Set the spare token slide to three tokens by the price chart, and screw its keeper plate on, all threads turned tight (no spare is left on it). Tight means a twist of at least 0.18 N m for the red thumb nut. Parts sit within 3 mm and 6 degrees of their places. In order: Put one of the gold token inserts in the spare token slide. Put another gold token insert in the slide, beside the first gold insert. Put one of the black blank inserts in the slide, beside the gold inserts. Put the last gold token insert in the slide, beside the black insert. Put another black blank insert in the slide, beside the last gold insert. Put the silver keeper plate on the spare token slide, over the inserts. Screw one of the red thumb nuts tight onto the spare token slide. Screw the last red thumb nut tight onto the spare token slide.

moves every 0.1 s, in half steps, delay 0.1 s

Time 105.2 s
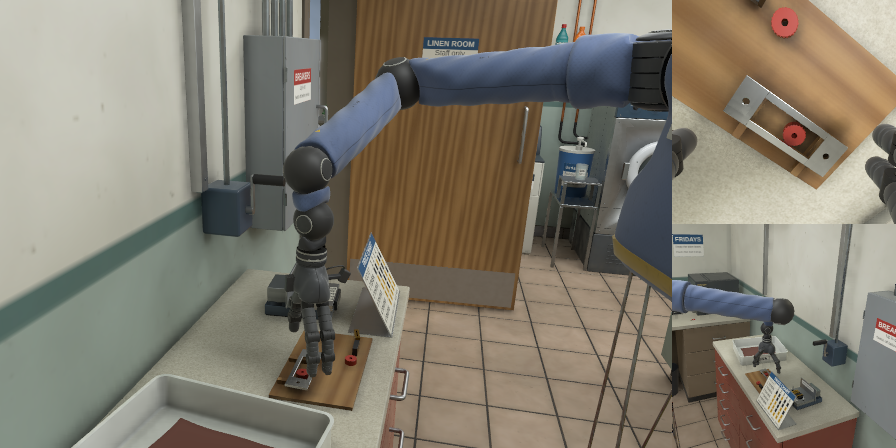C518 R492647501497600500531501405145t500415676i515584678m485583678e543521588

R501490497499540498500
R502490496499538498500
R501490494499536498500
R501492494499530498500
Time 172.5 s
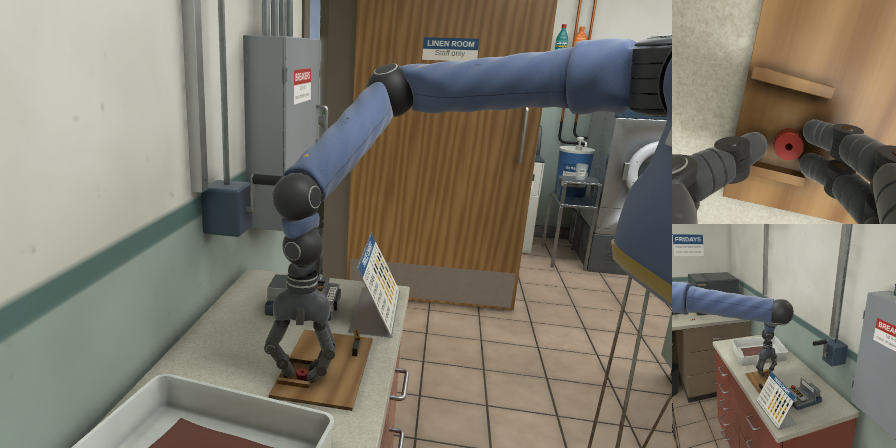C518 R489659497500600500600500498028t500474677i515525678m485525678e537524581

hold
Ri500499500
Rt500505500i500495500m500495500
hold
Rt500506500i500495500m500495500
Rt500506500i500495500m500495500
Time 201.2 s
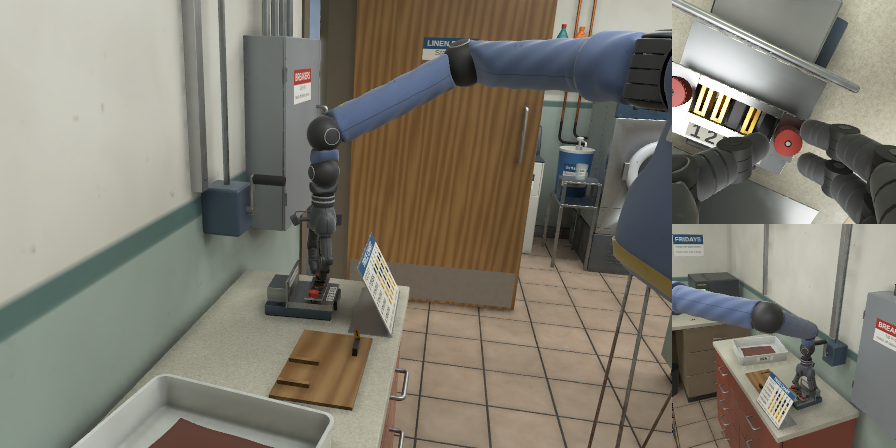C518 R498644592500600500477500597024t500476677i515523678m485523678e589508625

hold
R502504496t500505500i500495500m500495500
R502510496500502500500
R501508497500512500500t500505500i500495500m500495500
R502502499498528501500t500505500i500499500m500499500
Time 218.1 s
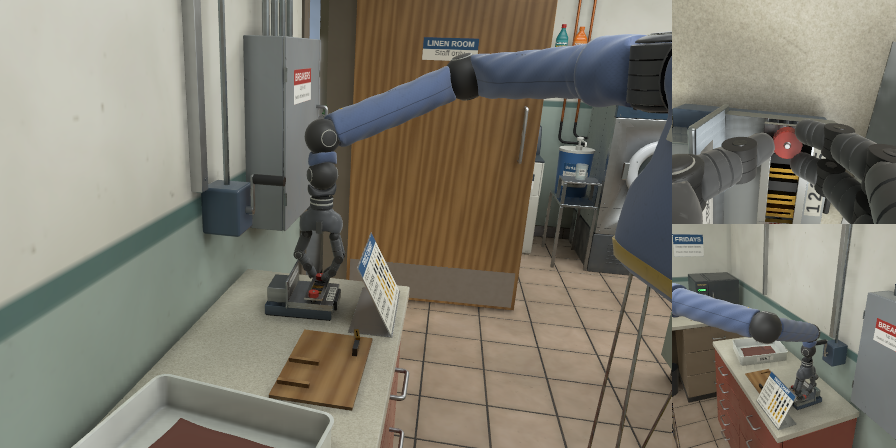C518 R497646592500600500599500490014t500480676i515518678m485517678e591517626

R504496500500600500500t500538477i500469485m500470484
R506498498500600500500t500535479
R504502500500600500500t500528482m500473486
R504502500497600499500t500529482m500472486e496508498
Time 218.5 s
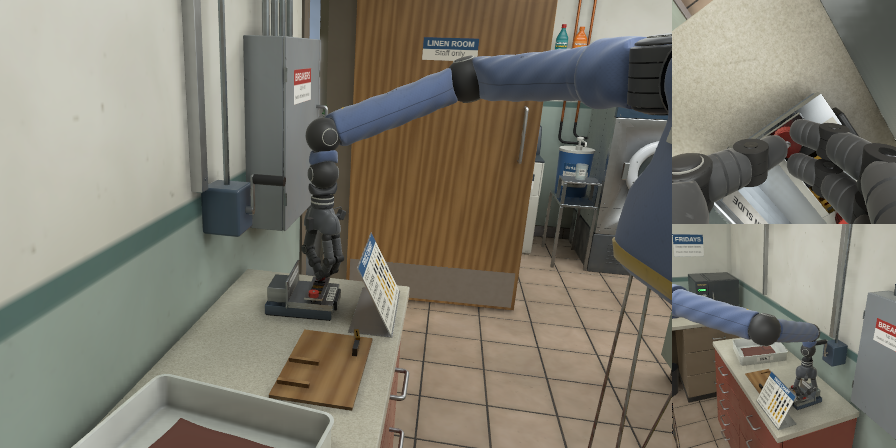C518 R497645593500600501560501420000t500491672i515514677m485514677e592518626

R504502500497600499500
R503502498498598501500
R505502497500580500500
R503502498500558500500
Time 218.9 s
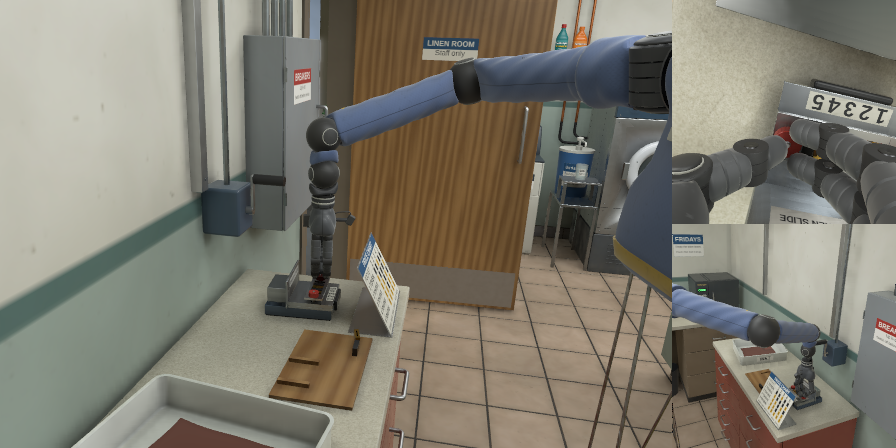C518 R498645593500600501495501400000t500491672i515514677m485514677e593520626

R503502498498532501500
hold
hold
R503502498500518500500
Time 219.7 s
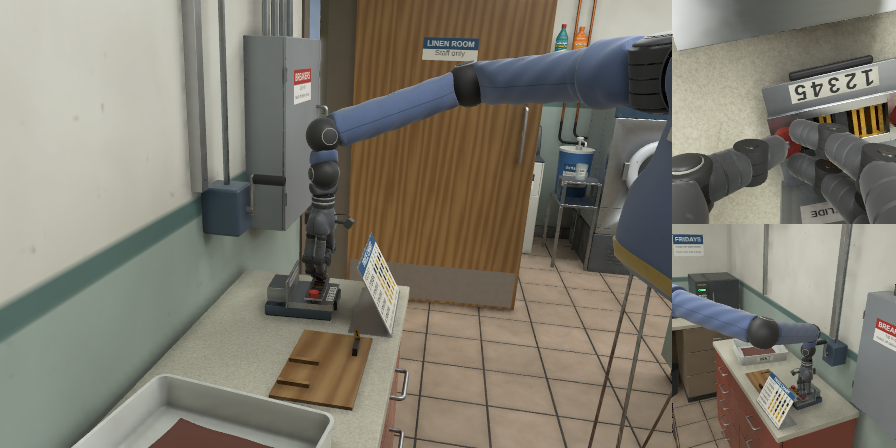C518 R498645593501600500459500409000t500491672i515513677m485514677e593521626

R502502499500512500500
hold
hold
R502498499t500525485i500476487m500475487
R502494499t500508495i500490494m500489494e497494499
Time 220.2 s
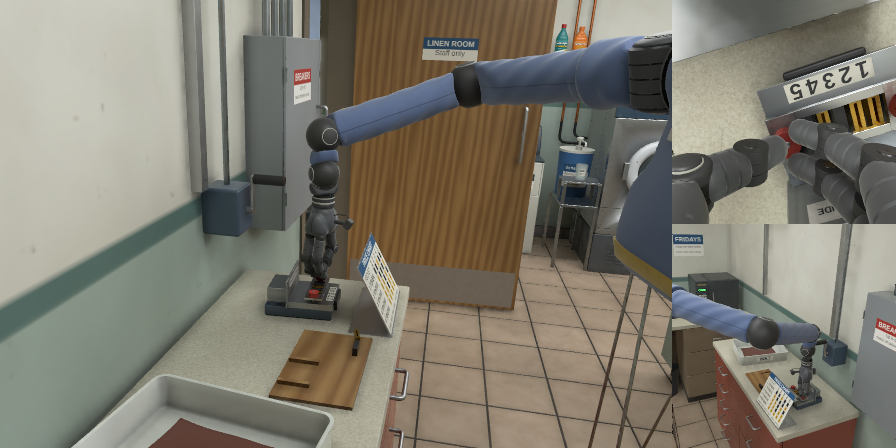C518 R498645593500600500450501413000t500491672i515513677m485514677e593522626

R502488499t500488503i500508500m500507500
R502484499t500480504i500514501m500513501
R502474499t500478505i500517502m500516502
R503466498t500488502i500510501m500510501
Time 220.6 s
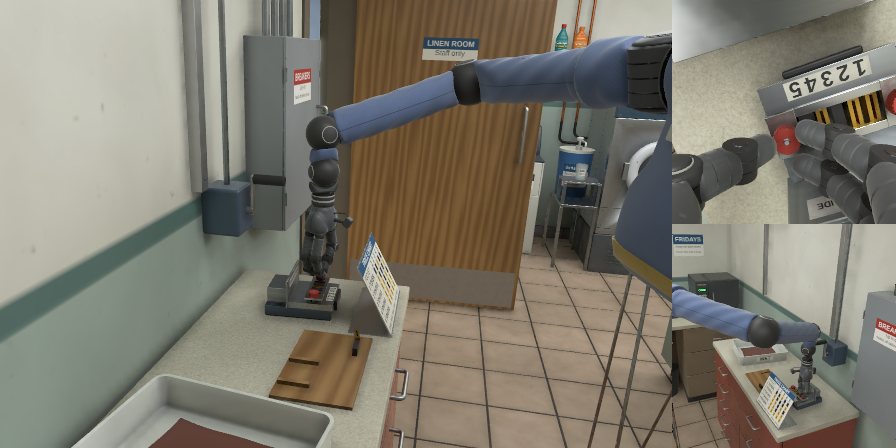C518 R498643593500600500449500414021t500478675i515521677m485522677e594520627

R503456498m500503500
R504448495501498502500
R506436491505492508500t500501500
R509426487512484519500i500499500
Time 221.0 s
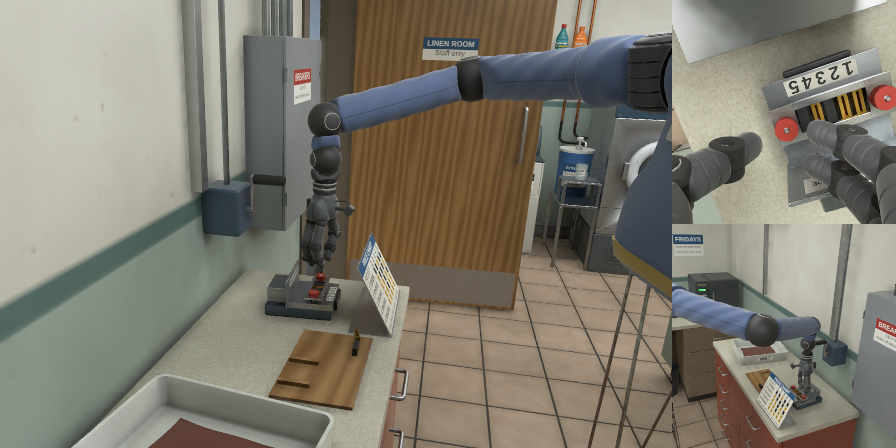C518 R498634593499600501450500413035t500470676i515528678m485528678e596518628

R519422478518474524500
R530428465522466526500
R536448449518462521500
R539470439515464512500
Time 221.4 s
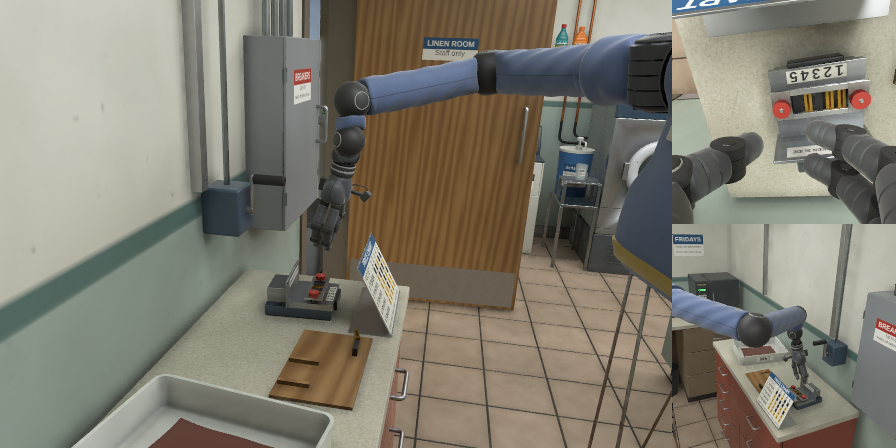C518 R502619588480597512468505405034t500471676i515527678m485528678e607514632

R534488442512474507500
R528496454508484505500
R519498474504492502500
R510496489
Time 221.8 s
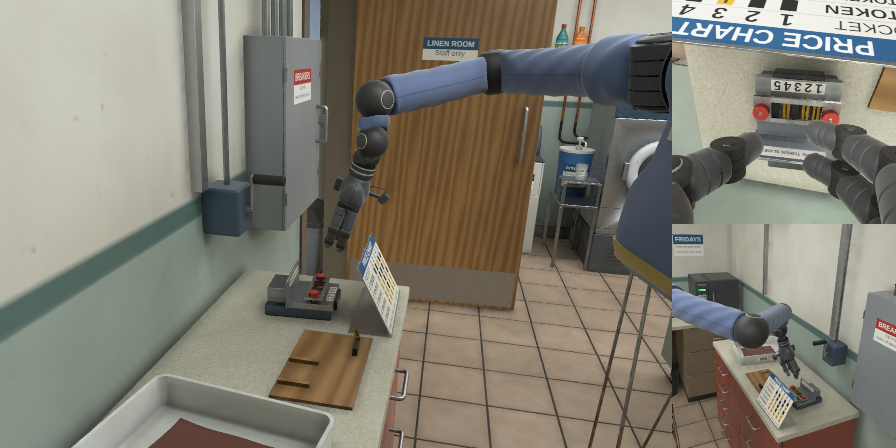C518 R508617578473595515484511402034t500471676i515527678m485528678e611513633

hold
hold
hold
hold
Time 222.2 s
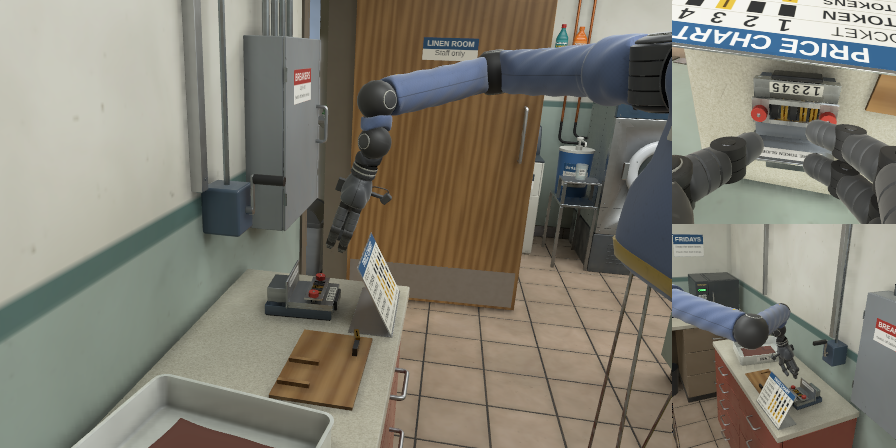C518 R508617577473595515485511402034t500471676i515527678m485528678e611513634

hold
hold
hold
hold
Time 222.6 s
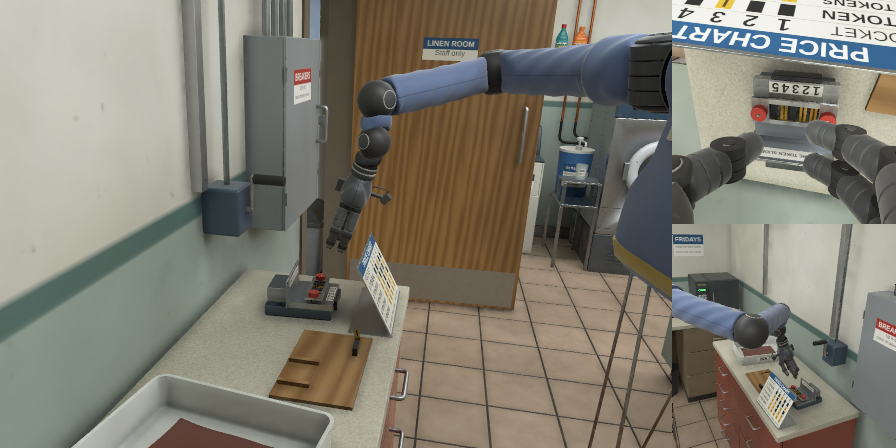C518 R508617577473595515485511402034t500471676i515527678m485528678e611513634

hold
hold
hold
hold
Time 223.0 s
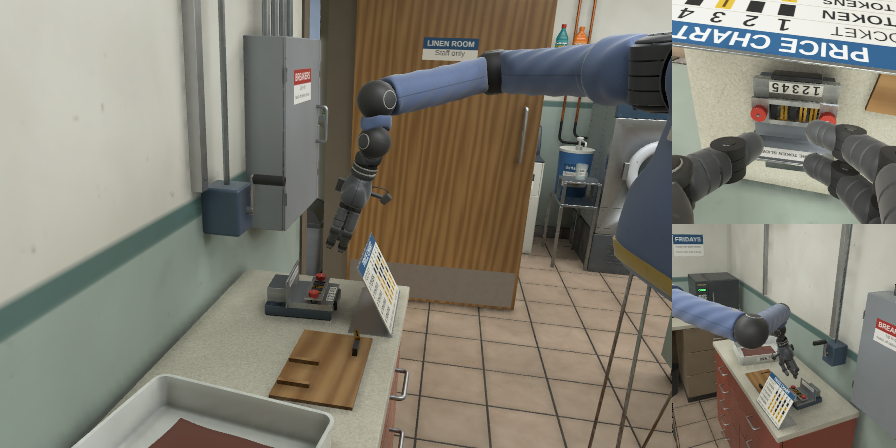C518 R508617577473595515485511402034t500471676i515527678m485528678e611513634

done
